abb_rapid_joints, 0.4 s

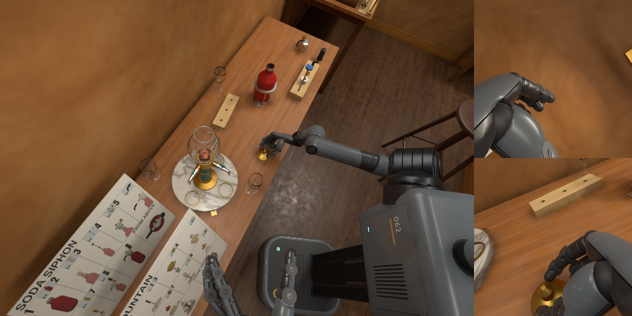R joints -42 21 17 118 50 -34 48, 358 -451 36, 54 55 -64, 57 -79 -20, 17, tips 17 23 124, 26 69 125, 6 44 75, -13 40 66. L joints 31 49 7 130 -114 50 -77, 476 55 617, 20 -98 7, -98 -20 -2, 96, tips 17 13 122, 29 -106 123, 6 -107 125, -18 -107 121. Torso joints 727. Base. Camera 537 84 1012, -5 -44 -90, -99 -10 10
T_ROB_R: MoveAbsJ [-41.8,20.6,16.7,117.6,49.7,-33.5,48.5], vmax, fine, tool0;
T_ROB_R: g_MoveTo 17.0;
T_ROB_R: Set_thumb [17.0,23.0,123.6];
T_ROB_R: Set_index [25.6,69.4,124.7];
T_ROB_R: Set_middle [5.6,43.7,75.2];
T_ROB_R: Set_ring [-13.1,40.3,66.2];
T_ROB_L: MoveAbsJ [31.1,49.1,6.8,129.8,-113.7,49.5,-76.6], vmax, fine, tool0;
T_ROB_L: g_MoveTo 96.0;
T_ROB_L: Set_thumb [16.9,12.6,122.0];
T_ROB_L: Set_index [29.1,-106.0,123.5];
T_ROB_L: Set_middle [5.6,-106.9,124.6];
T_ROB_L: Set_ring [-18.0,-107.0,121.0];
Set_torso [726.7];
Set_base [0.0,0.0,0.0];

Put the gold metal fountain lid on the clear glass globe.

T_ROB_R: MoveAbsJ [-41.6,20.4,16.6,117.5,49.2,-33.5,48.6], vmax, fine, tool0;
T_ROB_R: g_MoveTo 1.1;
T_ROB_R: Set_thumb [17.4,30.9,121.7];
T_ROB_R: Set_index [24.6,62.1,122.7];
T_ROB_R: Set_middle [5.6,43.7,73.7];
T_ROB_R: Set_ring [-13.1,40.3,65.8];
T_ROB_L: MoveAbsJ [31.1,49.1,6.8,129.9,-113.7,49.5,-76.6], vmax, fine, tool0;
